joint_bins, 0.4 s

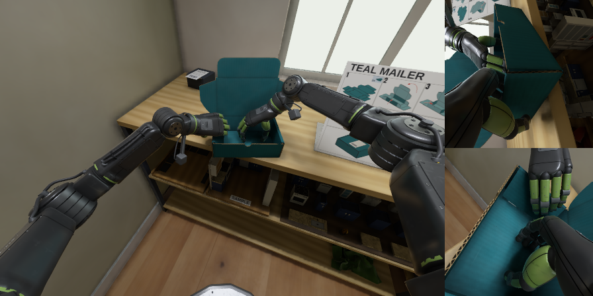R joints 88 29 -91 55 123 -69 -65, 595 -140 877, 1 0 -100, 10 99 0, 53, tips 15 14 124, 21 82 125, 4 81 125, -13 83 121, -28 85 109. L joints 58 23 -54 89 58 -50 -53, 612 5 896, 70 -7 -71, 1 100 -9, 34, tips 15 -26 123, 21 -77 125, 4 -74 125, -12 -71 122, -28 -73 109. Torso joints 338. Base. Camera 101 -3 1311, 72 -3 -69, -4 -100 0

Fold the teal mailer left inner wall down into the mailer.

128 128 128 128 128 128 128 142 128 128 128 128 128 128 128 128 128 128 128 128 128 128 128 132 131 128 130 130 122 127 27 129 123 127 128 131 128 128 131 128 128 129 128 128 129 128 128 128 128 128
